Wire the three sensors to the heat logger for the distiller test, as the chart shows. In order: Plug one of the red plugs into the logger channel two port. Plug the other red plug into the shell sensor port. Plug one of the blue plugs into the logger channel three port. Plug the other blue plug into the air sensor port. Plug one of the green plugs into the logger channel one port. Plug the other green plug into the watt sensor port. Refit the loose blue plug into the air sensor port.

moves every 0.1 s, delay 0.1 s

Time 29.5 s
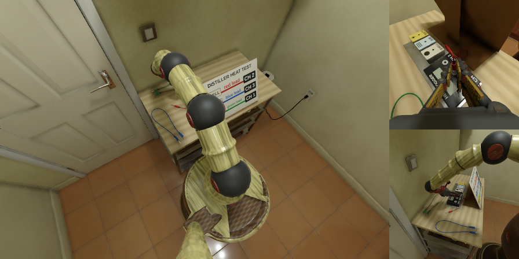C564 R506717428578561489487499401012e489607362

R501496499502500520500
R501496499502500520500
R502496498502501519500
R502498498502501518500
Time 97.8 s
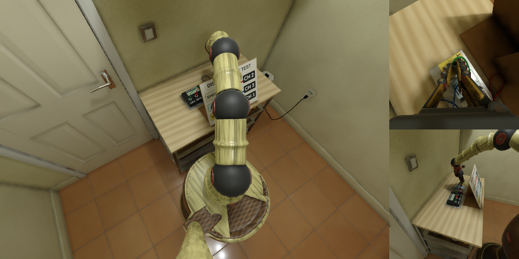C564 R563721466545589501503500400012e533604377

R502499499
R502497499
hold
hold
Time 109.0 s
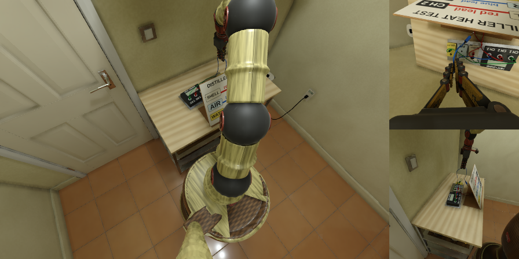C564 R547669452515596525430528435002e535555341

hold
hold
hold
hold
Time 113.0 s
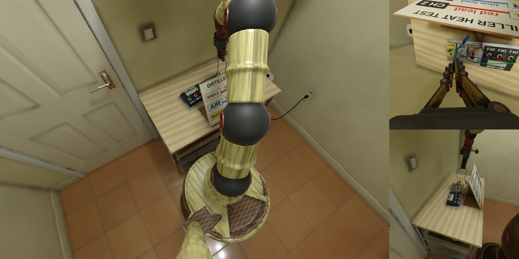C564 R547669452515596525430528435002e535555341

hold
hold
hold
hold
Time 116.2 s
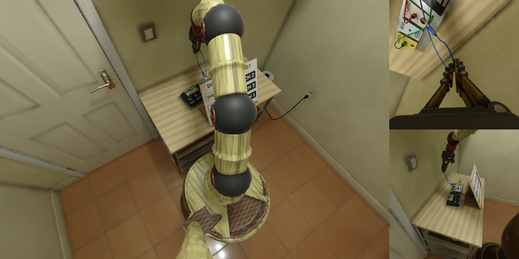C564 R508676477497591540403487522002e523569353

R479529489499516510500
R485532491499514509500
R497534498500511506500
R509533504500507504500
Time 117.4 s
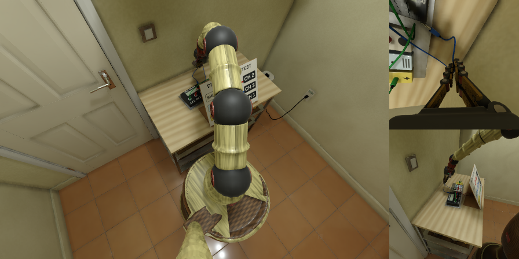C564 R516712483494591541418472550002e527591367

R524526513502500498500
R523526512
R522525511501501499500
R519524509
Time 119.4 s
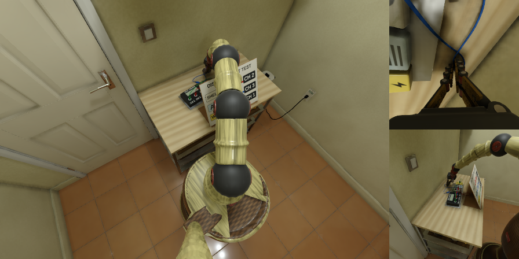C564 R533734492496590543418473550002e535612375

hold
hold
hold
hold
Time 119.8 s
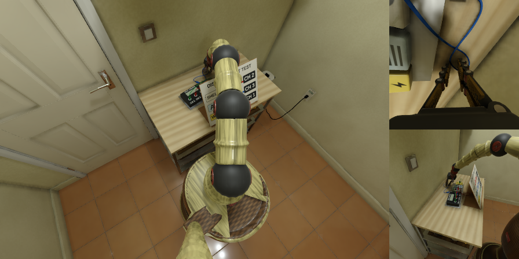C564 R533734493496590543418473550024e535612375

R500490498
R500477498
R501461498
R502450496
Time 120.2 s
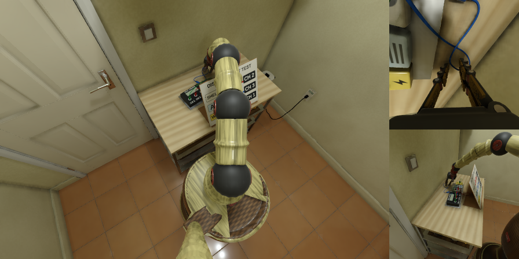C564 R533731492496590543418473550028e535610374

R504447494
R505449492
R506456492
R506461492
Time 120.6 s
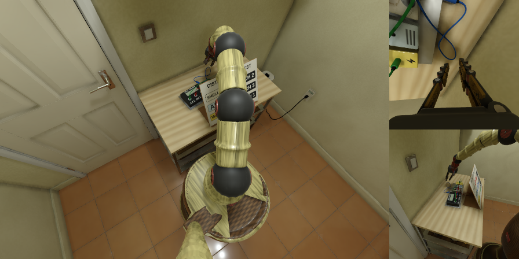C564 R534712491496590544418473550028e535595370

R504472494
R502484495
R500495497499500500500
hold
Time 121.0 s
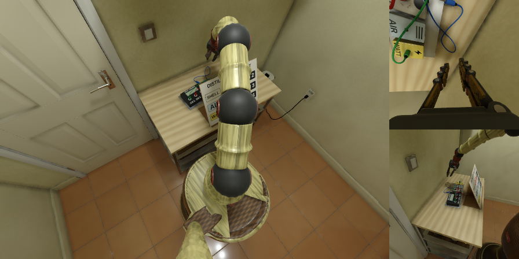C564 R536701489496590543418473550028e536588366

hold
hold
hold
R500497498
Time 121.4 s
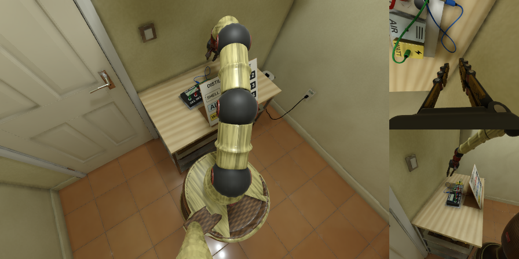C564 R536701489496590543418473550028e536588366

R500496498
hold
hold
hold
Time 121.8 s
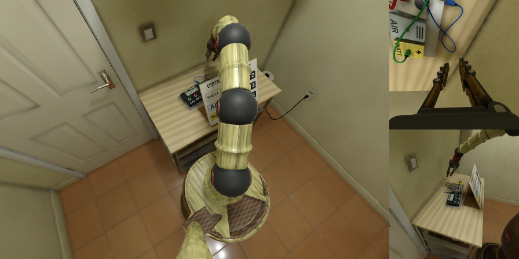C564 R536700489496590543418473550028e536587366

hold
hold
hold
hold
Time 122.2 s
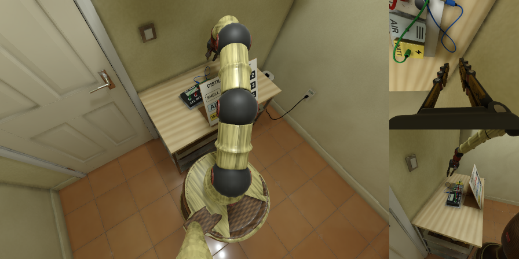C564 R536700489496590543418473550028e536587366

hold
hold
hold
hold
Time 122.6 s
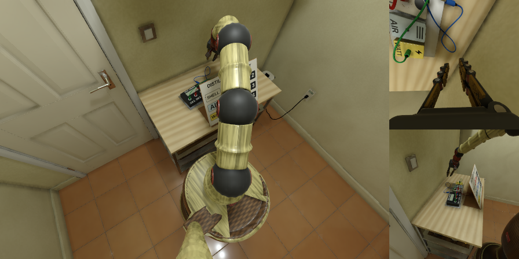C564 R536700489496590543418473550028e536587366

hold
hold
hold
hold
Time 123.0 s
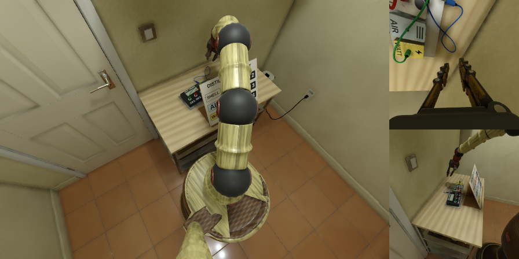C564 R536700489496590543418473550028e536587366

hold
hold
hold
hold
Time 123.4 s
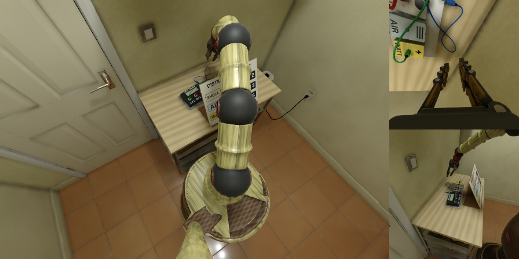C564 R536700489496590543418473550028e536587366

hold
hold
hold
hold
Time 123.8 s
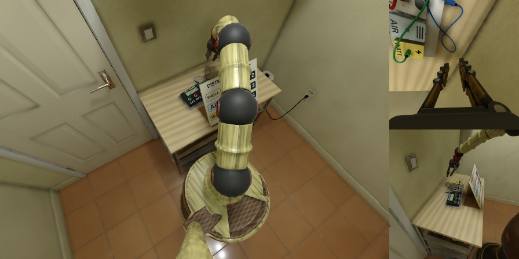C564 R536700489496590543418473550028e536587366

hold
hold
hold
hold
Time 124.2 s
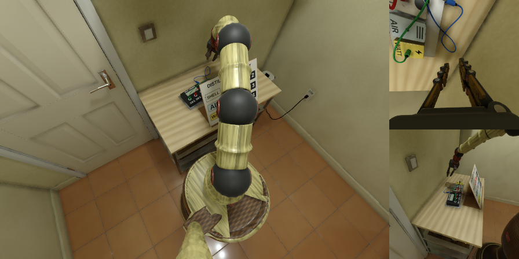C564 R536700489496590543418473550028e536587366

hold
hold
hold
hold
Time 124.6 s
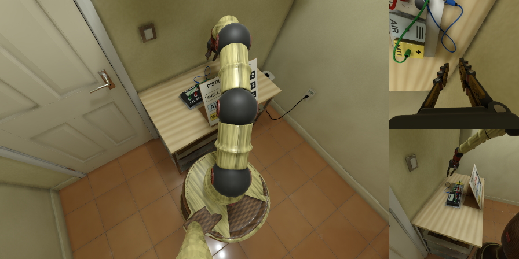C564 R536700489496590543418473550028e536587366

hold
hold
hold
hold
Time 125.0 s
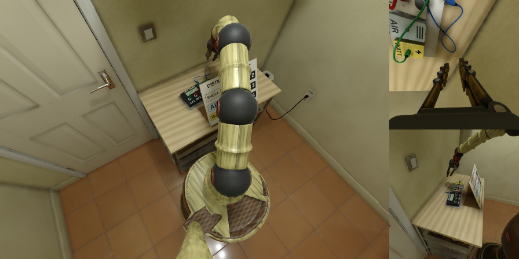C564 R536700489496590543418473550028e536587366

hold
hold
hold
hold
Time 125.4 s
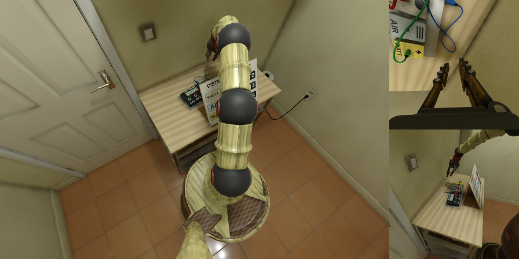C564 R536700489496590543418473550028e536587366

hold
hold
hold
hold
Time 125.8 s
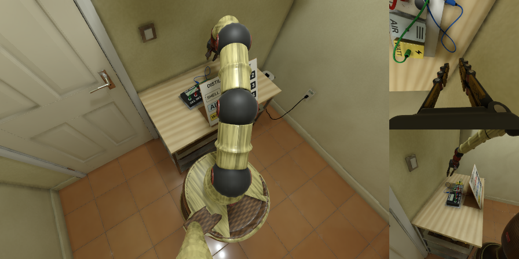C564 R536700489496590543418473550028e536587366

hold
hold
hold
hold
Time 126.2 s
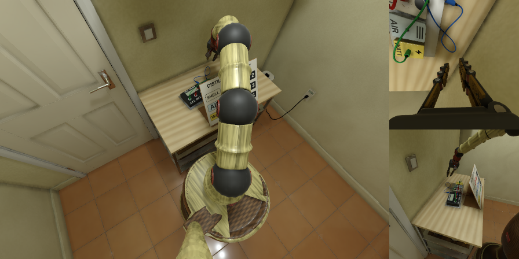C564 R536700489496590543418473550028e536587366

hold
hold
hold
hold
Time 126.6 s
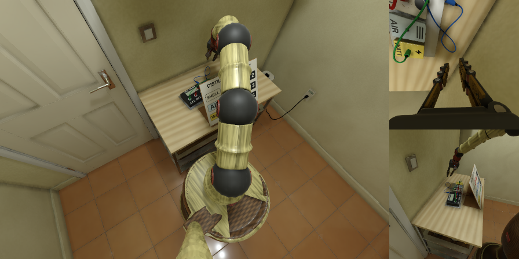C564 R536700489496590543418473550028e536587366

hold
hold
hold
hold
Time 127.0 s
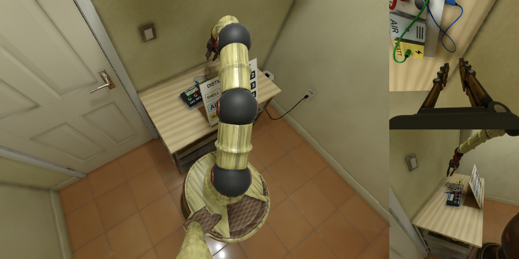C564 R536700489496590543418473550028e536587366

hold
hold
hold
hold
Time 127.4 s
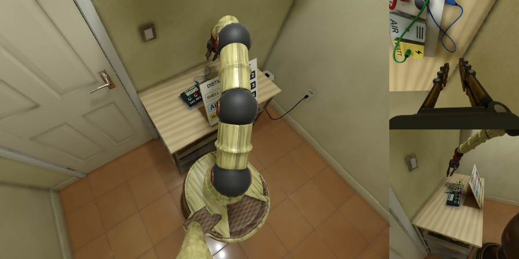C564 R536700489496590543418473550028e536587366

hold
hold
hold
hold
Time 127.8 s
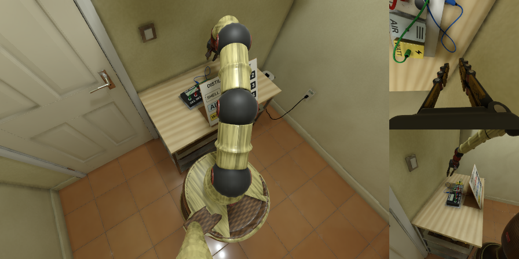C564 R536700489496590543418473550028e536587366

R493498492498504500500
R486498487496508501500
R484498486494513501500
R487499489494517502500
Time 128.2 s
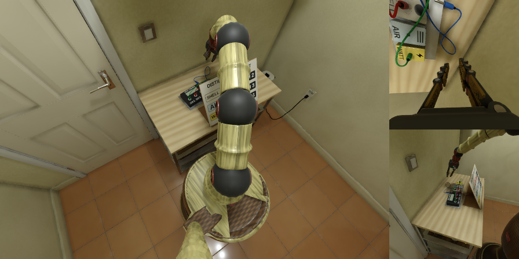C564 R533700486498591540420474555028e534586365

R489500490494519503500
R489500490494519504500
R488499489494519503500
R487500489495519503500
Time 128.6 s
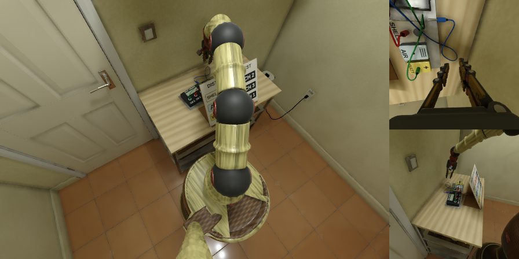C564 R529701483503595532437477574028e530587366

R487502488495520502500
R487503488495520502500
R487504488496519501500
R488506487496519500500
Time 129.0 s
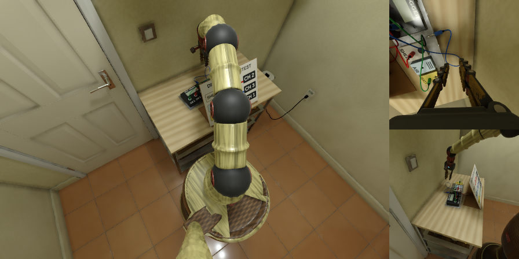C564 R523702479507597524461481590028e526589367

R487508487496520500500
R487508487496520500500
R488509488497520499500
R488510487497520499500
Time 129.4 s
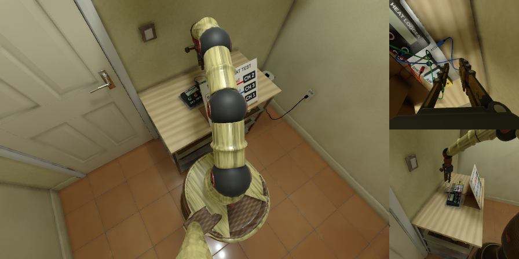C564 R519705475512598517484485598028e522592369

R488512487498520498500
R489511488499519498500
R489513487499519497500
R490513488499520497500
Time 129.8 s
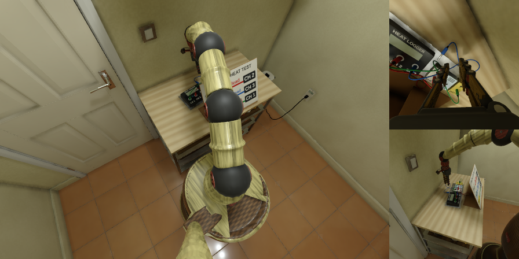C564 R515710471517598509511489599028e517597370

R491514489500520497500
R492514490500520496500
R494511491501519496500
R495510493502518495500
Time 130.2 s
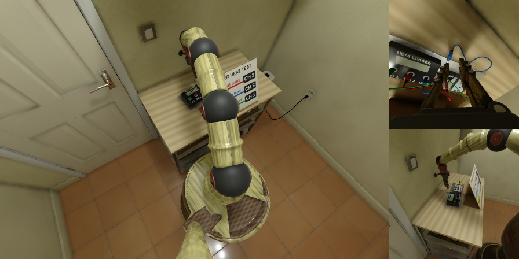C564 R510717466524597502540489591028e513603372

R498512496502516495500
R499514498502512495500
R501511500
R500503499501502499500
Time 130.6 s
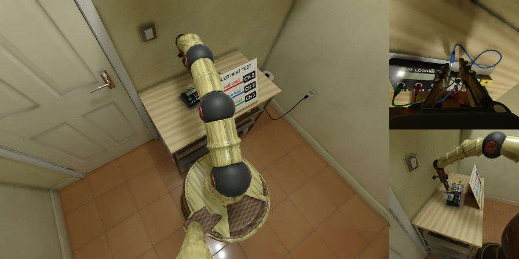C564 R509723465530595497558484580028e510611374

hold
hold
hold
hold
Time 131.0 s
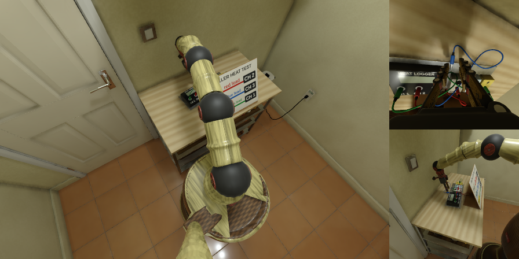C564 R509724465531595498560483578028e510612374

hold
R501499499
R501499499
hold
